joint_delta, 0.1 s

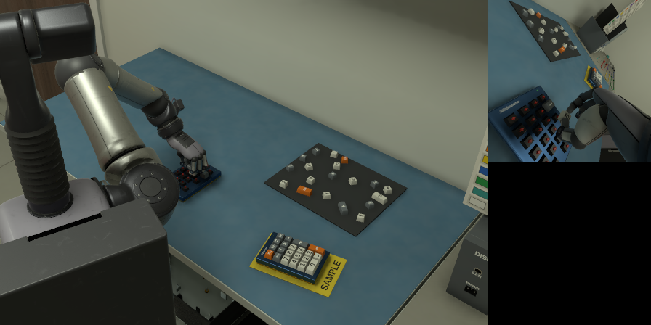R joints 121 -8 -38 98 9 -57 121, 370 -375 852, 0 -1 -100, -88 -47 1, 5, tips 14 26 91, 15 50 92, 6 37 57, -9 35 51. Torso joints 723. Base. Camera -682 65 1787, 68 -38 -62, -48 -88 1

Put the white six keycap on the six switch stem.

R487504504465531446545495t500503499i500497498m500500500r500500500 B500500500
